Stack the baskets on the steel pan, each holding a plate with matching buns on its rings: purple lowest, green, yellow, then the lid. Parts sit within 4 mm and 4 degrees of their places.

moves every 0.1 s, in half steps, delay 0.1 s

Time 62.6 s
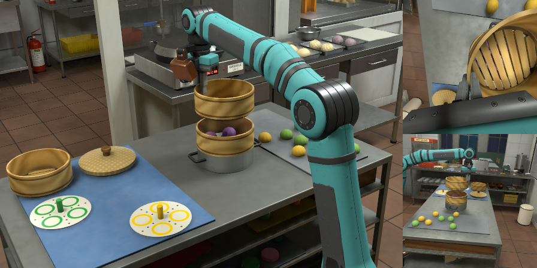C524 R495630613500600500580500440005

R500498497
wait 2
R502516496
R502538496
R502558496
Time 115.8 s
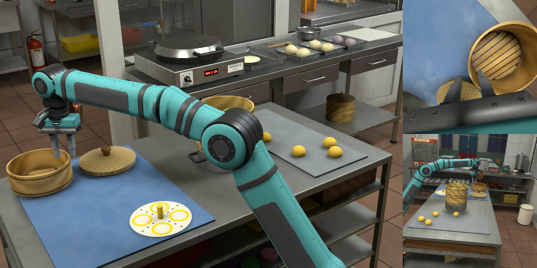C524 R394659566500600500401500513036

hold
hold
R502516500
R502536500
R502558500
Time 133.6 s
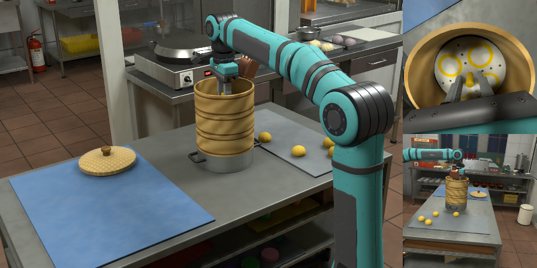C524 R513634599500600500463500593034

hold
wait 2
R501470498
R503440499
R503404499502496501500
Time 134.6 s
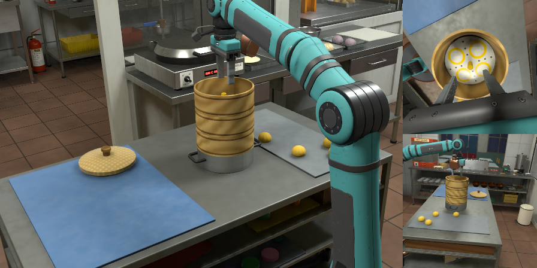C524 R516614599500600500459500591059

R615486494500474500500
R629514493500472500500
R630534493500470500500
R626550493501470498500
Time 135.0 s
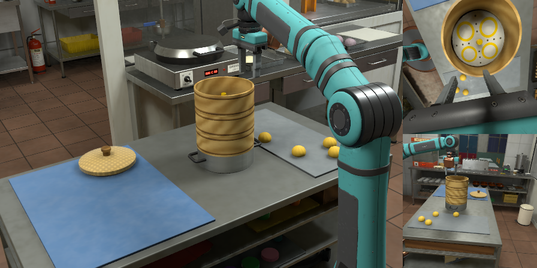C524 R538613598499600500444500583059

R621562493501470498500
R615572494501472498500
R609580494501472498500
R605588495501472499500
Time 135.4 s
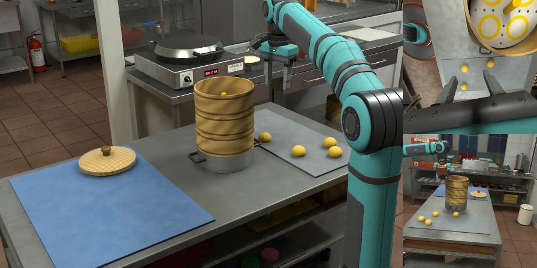C524 R558625597499600500430499571059

R600592495501472499500
R596596495500472497500
R595596494500470497500
R595596494502470499500
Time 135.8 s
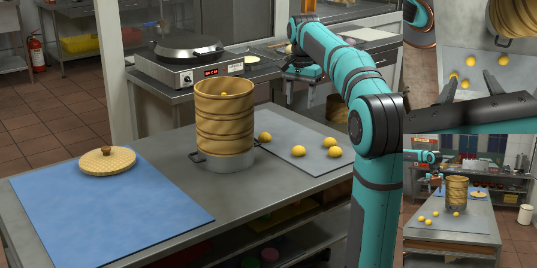C524 R575642597500600500419500558059

R597594494502472499500
R597594495502472499500
R595590495501472497500
R583578494500476500500
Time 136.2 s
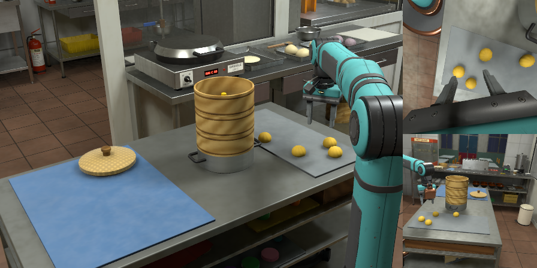C524 R590657596499600500411499545059

R568562494500480500500
R541536495
R520516496501494497500
hold
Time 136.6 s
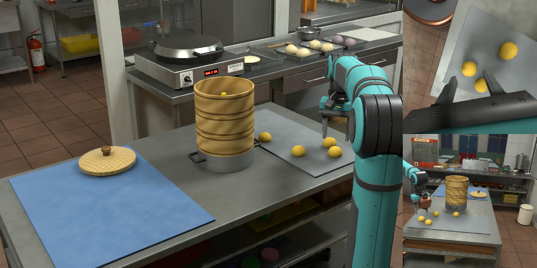C524 R601667596499600500406499535059

R499498498
hold
hold
hold
R499516498500500500497
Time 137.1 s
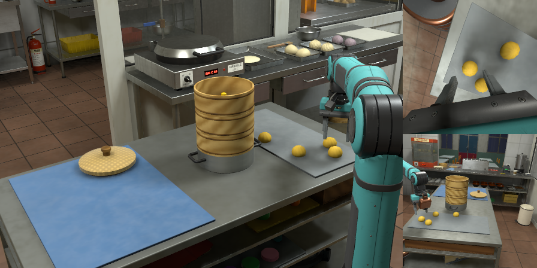C524 R601668596500600500406500535059

R499536498500500500496
R499558498
R499564498500500500497
R499554496
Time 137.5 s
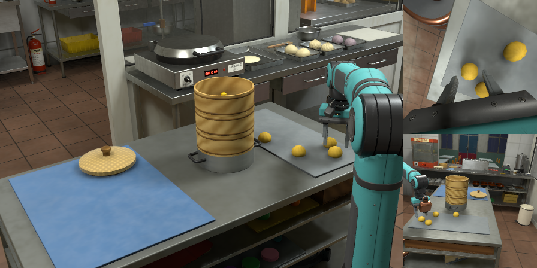C524 R601674596500600500406500535052

R499536496500500500497
R500518496
R501506497502500499497
hold
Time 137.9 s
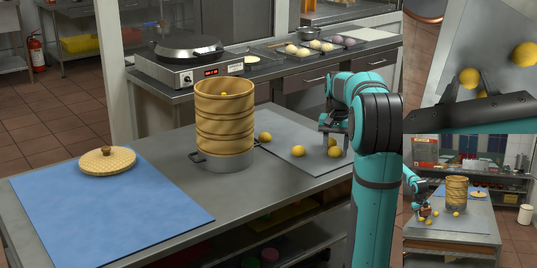C524 R601681596500600499406500535046

R499496498500500500497
hold
hold
R499498498500500500497
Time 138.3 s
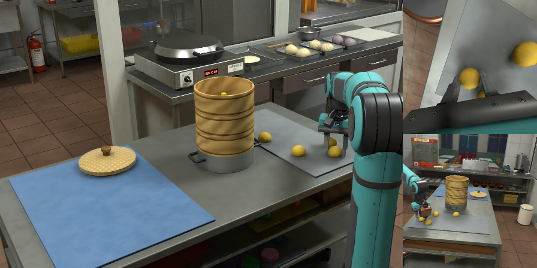C524 R601681596500600499406500535043

hold
hold
hold
R499496496502500499497
R500496496502500499496
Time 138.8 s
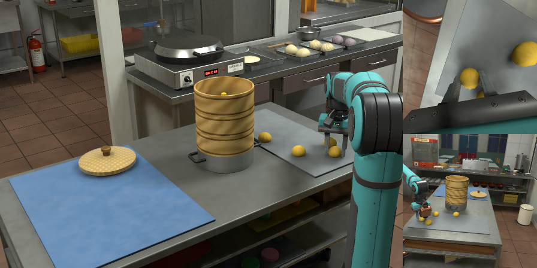C524 R601681596500600500406500535039

hold
hold
hold
R499472498
R497444497
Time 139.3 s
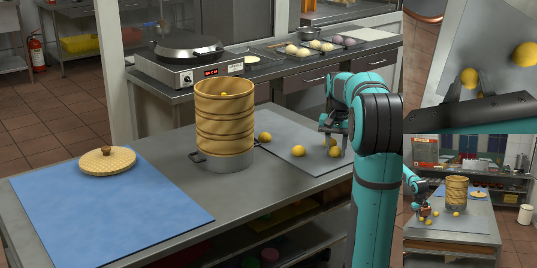C524 R601681596500600500406500535037

R486412497
R470396494
R450390493
R435390492500498500500
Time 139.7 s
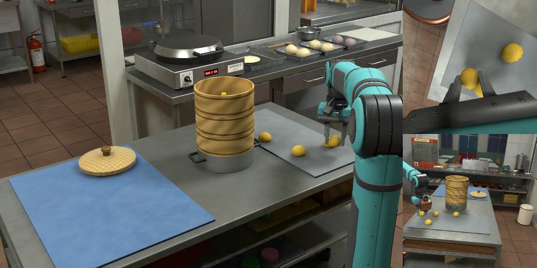C524 R598667596501600500406500535038

R422394491
R415396489
R412400487499498503500
R411402487
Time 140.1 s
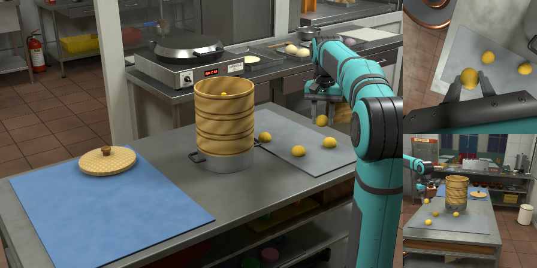C524 R585649594501600500406501534038

R409404488
R407406488500498500500
R404408487
R402410487
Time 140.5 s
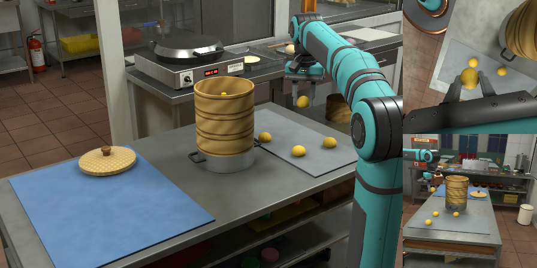C524 R571634593500600500406500533038

R399416488
R392422488499498503500
R386434488
R381444485
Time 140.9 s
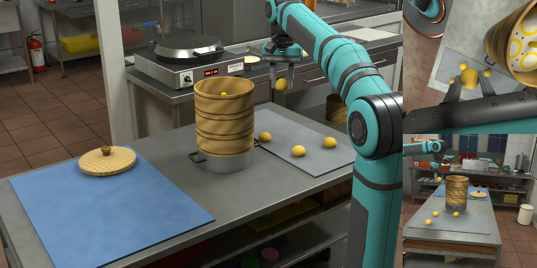C524 R551618591501600500405500532038

R377462484501498502500
R373476485
R371488486
R374498486
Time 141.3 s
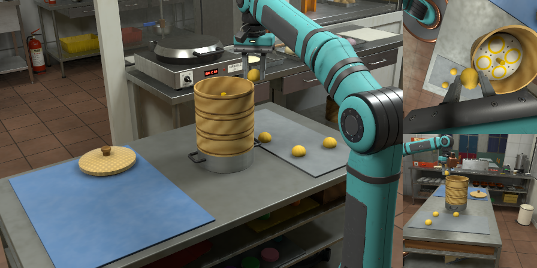C524 R532612589500600500405500531038

R389504488498498501500
R410506489
R445504492
R475502495501500502500
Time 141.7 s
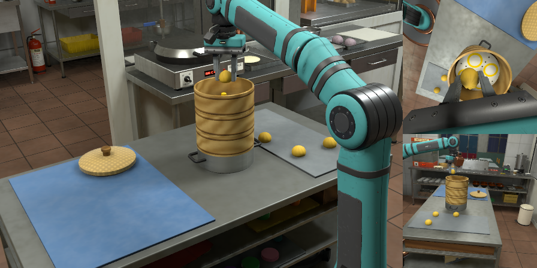C524 R512612587501600500405501530038

hold
hold
hold
hold
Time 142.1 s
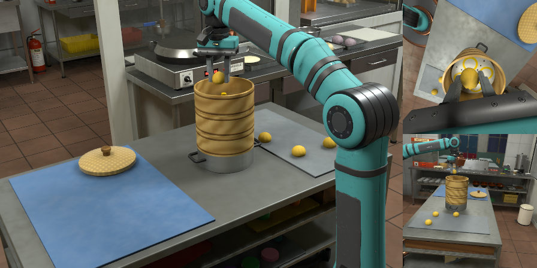C524 R509612587500600500405500530038

hold
hold
R502496499
hold
hold
R501498497
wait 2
R501524497
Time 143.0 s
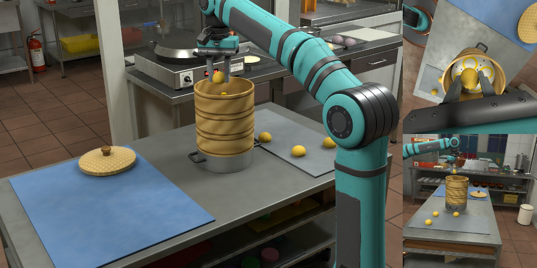C524 R509612587500600500405500530038

R502550499
R502578499
R501586497
R501580497
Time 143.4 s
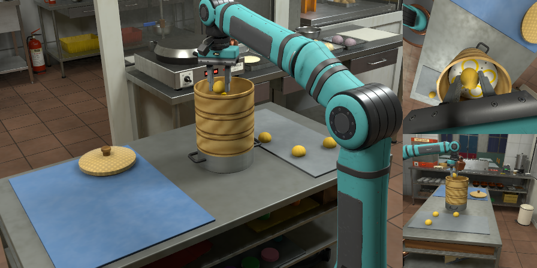C524 R509622587500600500405500530038

R501566497
R501544497
R501528497500500500516
hold
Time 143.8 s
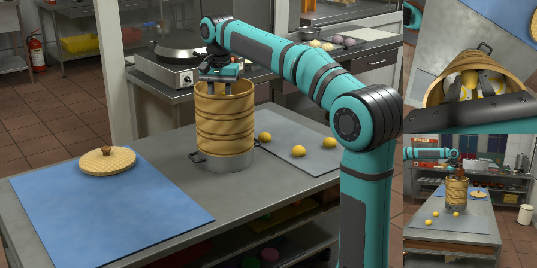C524 R509633587500600500405500530050

hold
hold
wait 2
R499472498
R500444500
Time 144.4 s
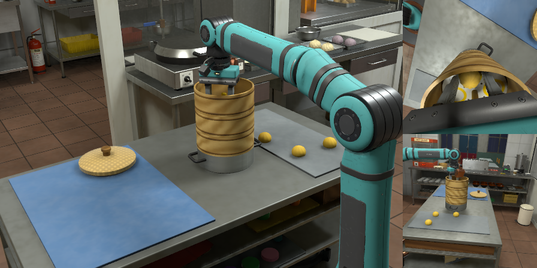C524 R509634587500600500405500530054

R500410500
R506394500500500500505
R524398503
R549416510
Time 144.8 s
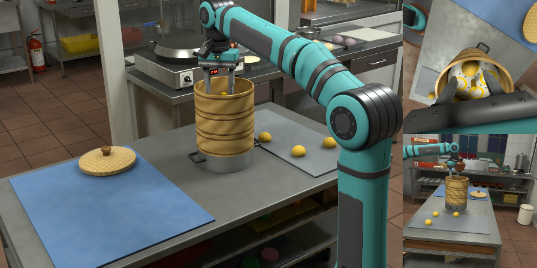C524 R510617588500600500405500530059

R582444520
R607468527
R623490533
R628506533
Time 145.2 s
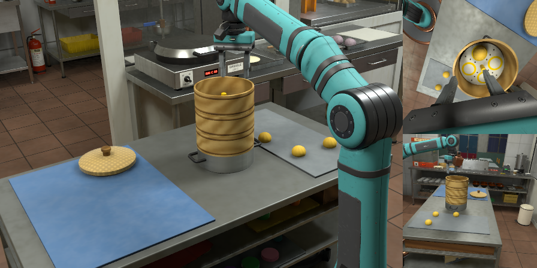C524 R526610592499600500405500530059

R626524534
R623538533
R618552530
R614562529
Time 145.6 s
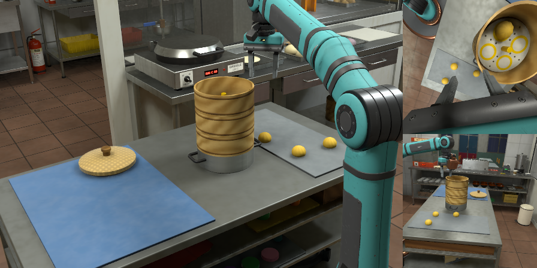C524 R548616598499600499405499530059

R607574527
R603582526
R596588526
R594590525
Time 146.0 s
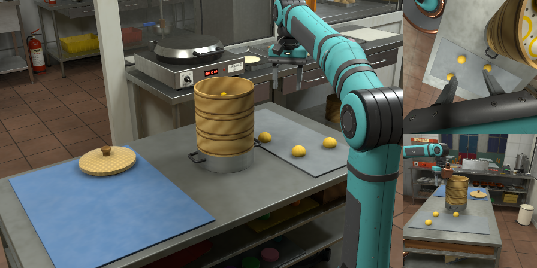C524 R566629603499600499405499530059

R591594524
R591594522
R589594522
R589594522
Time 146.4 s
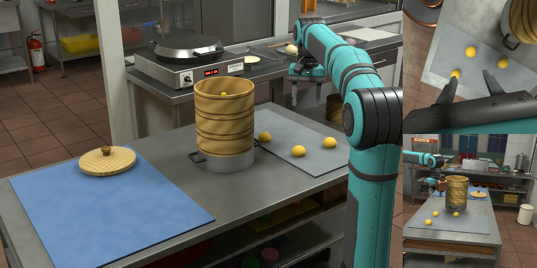C524 R580644607499600499405500530059

R587594523
R584590520
R572578517
R559562513
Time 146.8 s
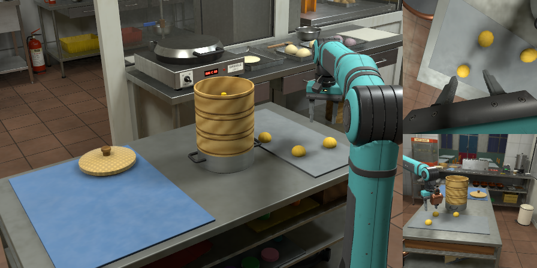C524 R595661612499600499405500530059

R536538508
R518516503
hold
hold
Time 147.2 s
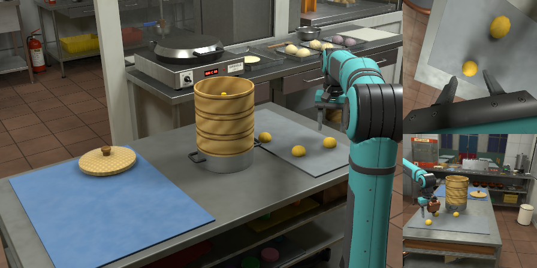C524 R601667613500600500405500530059

hold
hold
hold
R497496497
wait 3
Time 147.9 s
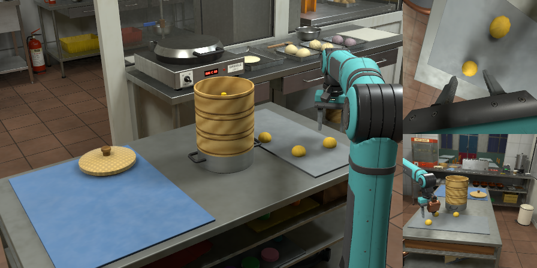C524 R601667613500600500405500530059

hold
R499516496500500500497
R499538496500500500496
R499558498
R501564497502500499497
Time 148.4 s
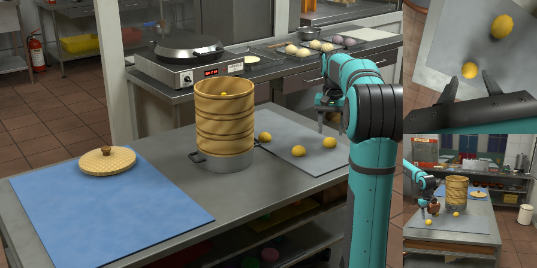C524 R601673613500600500405500530055

R501554497
R501536496500500500497
R499518498500500500500
R499506498500500500497
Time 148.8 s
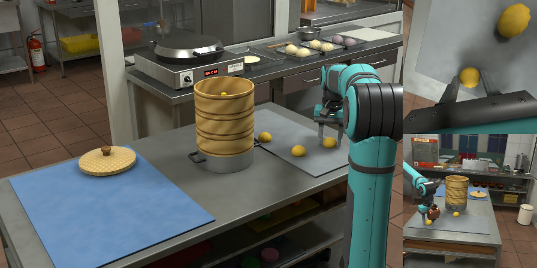C524 R601681613500600500405500530049

hold
R499498496500500500497
hold
hold
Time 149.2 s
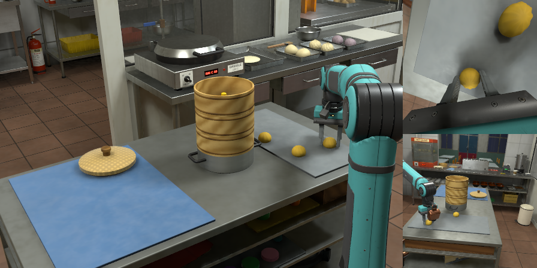C524 R601681613500600500405500530043

R499498498
R499498498500500500497
R499498498500500500496
hold
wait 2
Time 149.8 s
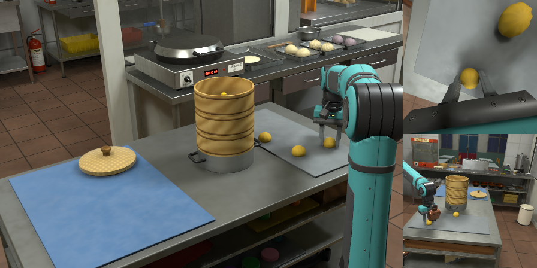C524 R601681613500600500405500530040

R499472498
R497444499
R486408496
R469390495
R446384496
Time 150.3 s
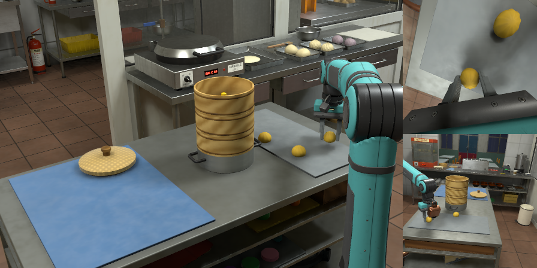C524 R600674613500600500405500530040

R429386495
R417392495
R410396495
R406400494
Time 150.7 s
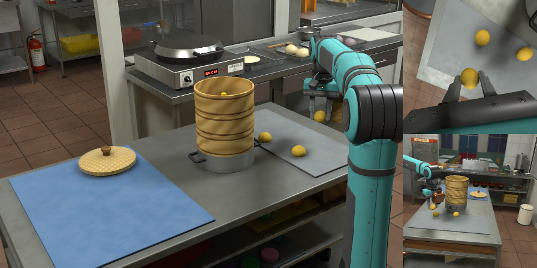C524 R587652613500600500405500530040

R404402495
R402404495
R401406493
R400408494
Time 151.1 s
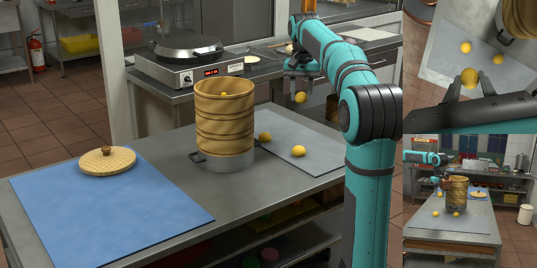C524 R573637612501600500405501530040

R397410493
R393414494
R389422493
R382436493
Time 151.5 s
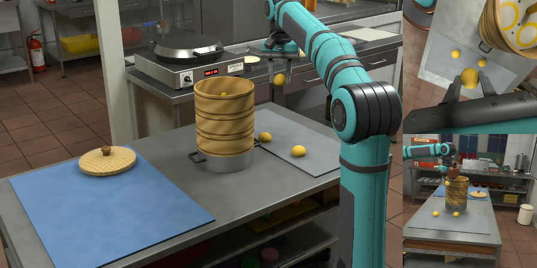C524 R555622612501600500405501530040

R374452493
R370472493
R372484492
R387494494
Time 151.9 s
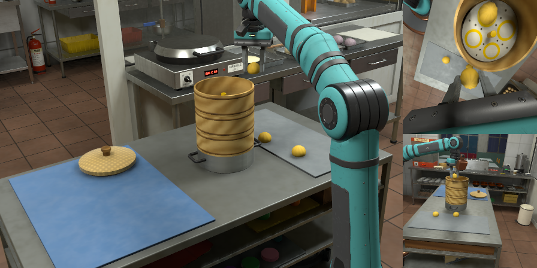C524 R534613611501600500405501530040

R410498495
R444500496501500502500
hold
hold
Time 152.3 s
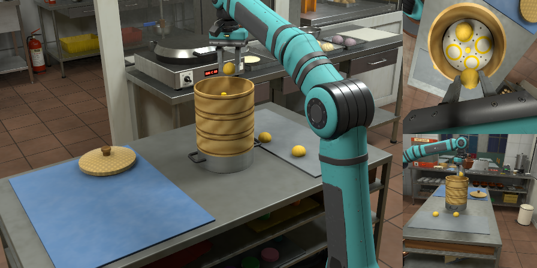C524 R516612611500600500405501530040

hold
hold
hold
hold
R501524497
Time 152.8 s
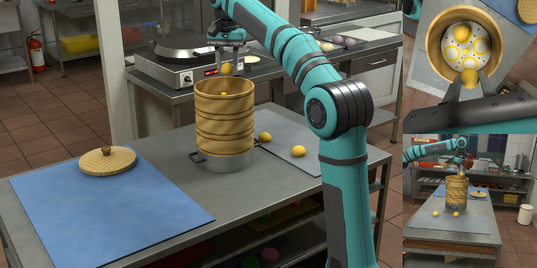C524 R516612610500600500405500530040

R501550497
R501576497
R501584497
R501580497
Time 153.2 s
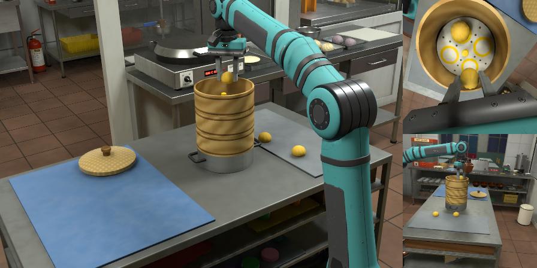C524 R516623610500600500405500530040

R501566497
R501544497
R501526496500500500514
R499512498
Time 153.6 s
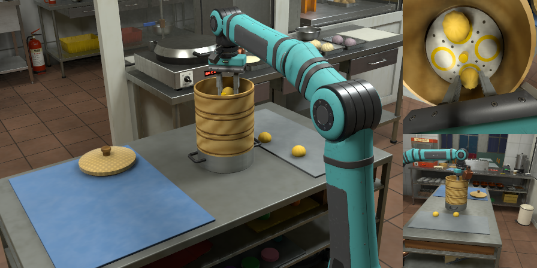C524 R517633610500600500405500530052

hold
hold
hold
hold
R501472496
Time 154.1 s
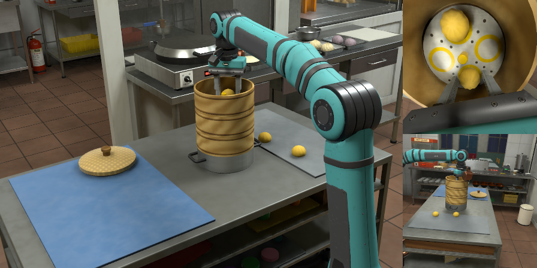C524 R516634611500600500405500530054

R501444496
R501408497
R504392499502498499505
R517396507500492500500
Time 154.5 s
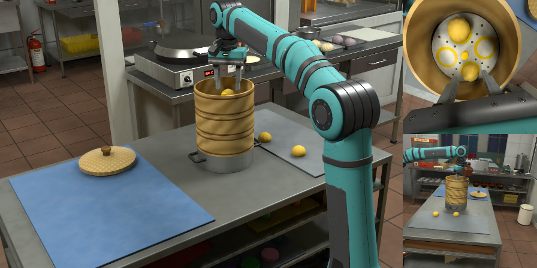C524 R517622610500600500405500530059

R534416516500486500500
R565448535500482500500
R587480547500478500500
R599518552500476500500
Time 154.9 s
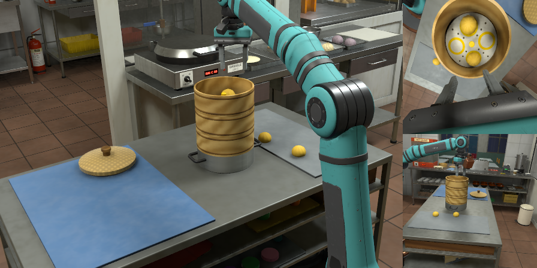C524 R526611615500600500402500520059

R597550551500474500500
R582580543500476500500
R565600532500476500500
R548614524502476498500
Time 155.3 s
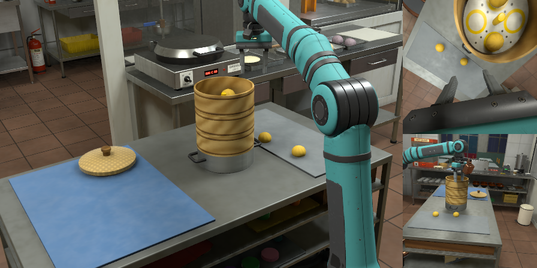C524 R541623624499600499400499505059

R537620518502474498500
R528622513502474498500
R522624508500474500500
R518624505500476500500
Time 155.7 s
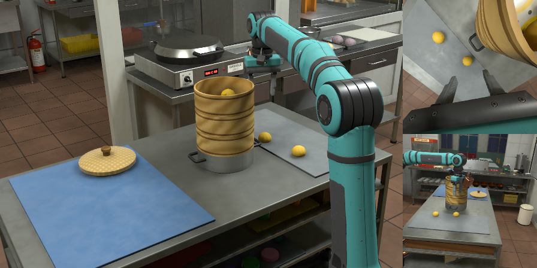C524 R546642627500600500400500492059

R514620503502476500500
R508606503502478500500
R504584501502482500500
R502552498
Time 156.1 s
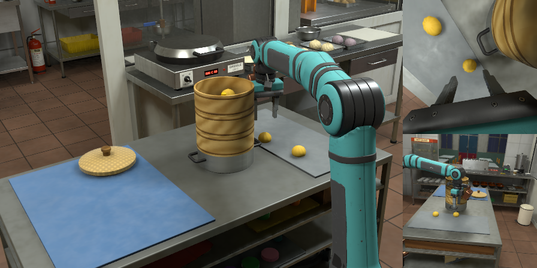C524 R548662628500600500403500478059

hold
hold
hold
R499516498500500500497
